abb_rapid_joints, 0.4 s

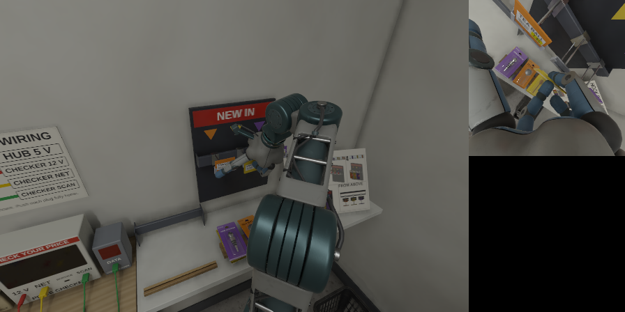R joints -36 60 -5 84 -58 64 102, 584 103 373, 52 18 -84, 40 -91 6, 128, tips 0 -126 136, 16 0 162, 0 21 125, 5 0 145. Torso joints 581. Base. Camera 30 164 728, 87 1 -50, 1 -100 0
MoveAbsJ [-36.3,59.7,-5.3,84.0,-57.7,64.3,101.9], vmax, fine, tool0;
g_MoveTo 128.1;
Set_thumb [0.0,-126.3,135.7];
Set_index [16.1,0.0,161.9];
Set_middle [0.0,20.9,124.5];
Set_ring [4.9,0.0,145.0];
Set_torso [581.1];
Set_base [0.0,0.0,0.0];

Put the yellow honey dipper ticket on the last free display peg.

MoveAbsJ [-17.2,29.7,5.6,62.8,-68.6,73.9,123.8], vmax, fine, tool0;
g_MoveTo 127.6;
Set_thumb [0.0,-125.7,135.2];
Set_index [8.4,0.0,158.8];
Set_middle [0.0,20.8,124.6];
Set_ring [11.4,0.0,140.0];
Set_base [0.2,0.0,0.0];
